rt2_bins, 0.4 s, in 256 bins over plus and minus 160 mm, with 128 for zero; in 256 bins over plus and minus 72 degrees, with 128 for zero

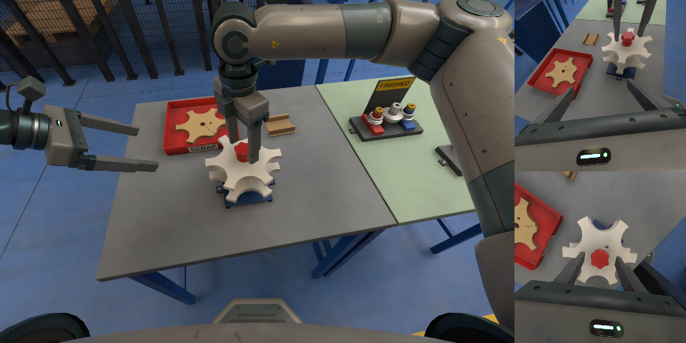R 506 36 1034, 0 0 -100, -79 -61 0, 74. L 486 275 1057, 42 -60 -68, -82 -57 0, 128. Base. Head 0 53. Camera 129 3 1439, 60 0 -80, 0 -100 0

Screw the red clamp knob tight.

0 125 103 145 127 127 165 107 128 128 128 128 128 128 1 128 128 128 128 128
